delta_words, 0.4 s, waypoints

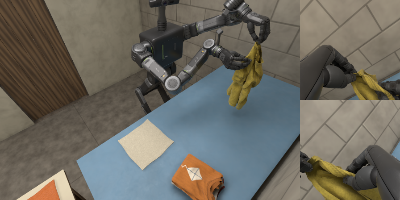R 450 464 725, 93 11 -36, -36 -2 -93, 0, tips 14 35 126, 20 50 125, 4 51 126, -13 47 122, -28 49 109. L 479 374 743, 25 91 -34, -55 42 72, 0, tips 14 -41 125, 21 -51 126, 4 -50 125, -12 -47 122, -28 -48 109. Base. Camera 1712, -6 69 72, 100 9 0

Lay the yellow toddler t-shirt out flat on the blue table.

R left 11 up 6 near 6 tipnear 3 ccw 7 tipleft 7 close 1t503522492i500489496m500495498r500500500l500500500 L left 2 down 1 tipnear 2 cw 2 tipleft 3t502479492i499512495m500505498r500500500l500500500 B500500500
